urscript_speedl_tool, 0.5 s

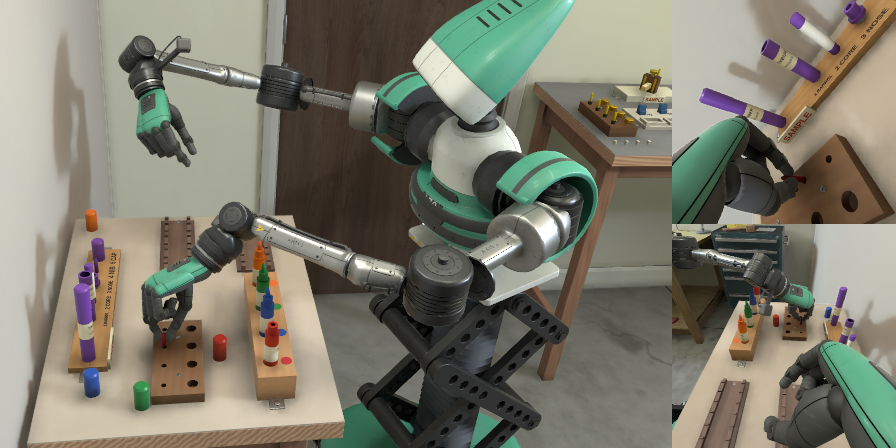R -230 657 1321, 57 82 -4, -7 0 -100, 21, tips 15 22 124, 15 72 126, 7 43 74, -10 40 66, -22 39 60. L -210 802 959, -3 93 -36, 98 11 19, 0, tips 15 -38 124, 16 -54 125, 6 -44 67, -10 -40 60, -21 -40 54. Base. Camera 843, 5 51 86, 100 -9 0

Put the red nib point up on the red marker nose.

speedl(in_tool([0.000, 0.000, 0.000, 0.00, 0.00, 0.00]), a=5) # right
rq_move(200) # right
set_thumb([0.000, 0.000, 0.000]) # right
set_index([0.000, 0.000, 0.000]) # right
set_middle([0.000, 0.000, 0.000]) # right
set_ring([0.000, 0.000, 0.000]) # right
set_little([0.000, 0.000, 0.000]) # right
speedl(in_tool([-0.073, 0.042, -0.119, 0.00, 0.00, 0.00]), a=5) # left
rq_move(255) # left
set_thumb([0.000, 0.000, 0.000]) # left
set_index([0.000, 0.000, 0.000]) # left
set_middle([0.000, -0.002, -0.006]) # left
set_ring([0.000, -0.002, -0.003]) # left
set_little([-0.001, -0.003, -0.004]) # left
set_base([0.000, 0.000, 0.000])
